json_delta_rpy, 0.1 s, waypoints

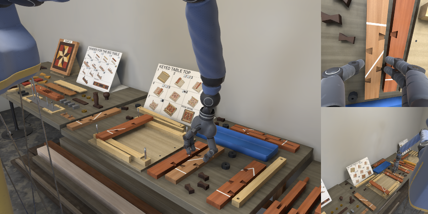R 334 -768 60, 8 16 -98, 42 89 18, 55, tips 0 -39 177, 15 38 178, -15 38 178. Base. Camera -776 -993 724, 88 31 -37, 32 -95 -2

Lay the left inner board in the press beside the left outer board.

{"arm": {"position": {"x": -1.2, "y": 1.3, "z": -20.7}, "thumb": {"thumb_x": 0.0, "thumb_y": -0.2, "thumb_z": 0.0}, "index": {"index_x": 0.0, "index_y": 0.1, "index_z": 0.3}, "middle": {"middle_x": 0.0, "middle_y": 0.0, "middle_z": 0.3}}}
